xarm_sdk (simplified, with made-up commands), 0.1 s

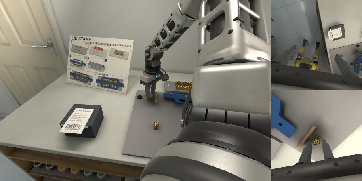R 317 -518 913, 0 0 -100, 19 98 0, 28. L 401 -42 1276, 0 0 -100, 0 -100 0, 110. Base. Head -55 35. Camera 91 -72 1280, 47 -67 -58, -82 -58 0
right.set_servo_cartesian([316.5, -517.8, 912.7, 179.9, 0.0, 169.1])
right.set_gripper_position(219)
left.set_servo_cartesian([401.4, -41.9, 1275.7, 180.0, -0.1, 0.0])
left.set_gripper_position(850)
base.move(0.0, 0.0, 0.0)
head.move(-54.6, 35.2)

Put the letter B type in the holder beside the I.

right.set_servo_cartesian([316.7, -518.3, 913.2, 180.0, 0.0, 168.8])
left.set_servo_cartesian([401.6, -41.7, 1275.7, 180.0, 0.0, 0.0])
base.move(0.1, 0.0, 0.0)
